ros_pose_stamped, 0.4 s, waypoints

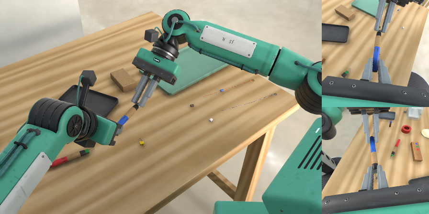R 440 323 138, -64 44 -63, 46 88 14, 10. L 348 375 134, 62 -34 -71, -48 -88 0, 13. Camera -198 248 706, 73 2 -68, 3 -100 0
right_pose: {position: {x: 0.4402, y: 0.3232, z: 0.1376}, orientation: {x: -0.188, y: -0.882, z: -0.163, w: 0.400}}
right_gripper: {position: 0.0098}
left_pose: {position: {x: 0.3477, y: 0.3747, z: 0.1343}, orientation: {x: 0.897, y: -0.229, z: 0.367, w: 0.094}}
left_gripper: {position: 0.0133}

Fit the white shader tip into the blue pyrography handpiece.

right_pose: {position: {x: 0.4433, y: 0.3214, z: 0.1377}, orientation: {x: -0.189, y: -0.885, z: -0.160, w: 0.395}}
right_gripper: {position: 0.0000}
left_pose: {position: {x: 0.3488, y: 0.3739, z: 0.1341}, orientation: {x: 0.896, y: -0.229, z: 0.369, w: 0.094}}
left_gripper: {position: 0.0000}
